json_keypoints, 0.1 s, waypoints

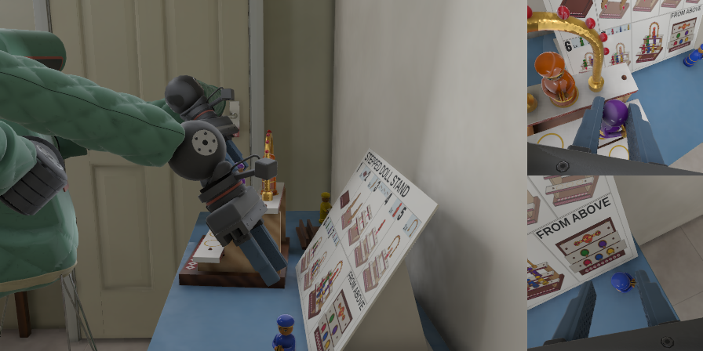R 411 -800 166, 44 -34 -83, -61 -80 0, 44. L 491 -431 243, 37 -61 -70, -86 -51 -1, 25. Camera 119 -1446 468, 38 90 -22, 92 -39 -1
{"right": {"points": [357.3, -759.7, 265.7, 430.0, -774.8, 166.1, 391.2, -825.6, 166.0]}, "left": {"points": [447.3, -358.0, 328.1, 472.1, -442.2, 243.3, 510.5, -419.6, 243.7]}}

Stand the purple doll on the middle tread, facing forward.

{"right": {"points": [357.1, -760.2, 265.5, 429.8, -775.2, 165.9, 391.0, -826.0, 165.8]}, "left": {"points": [458.5, -350.6, 329.3, 471.7, -436.7, 244.5, 508.0, -422.6, 244.8]}}
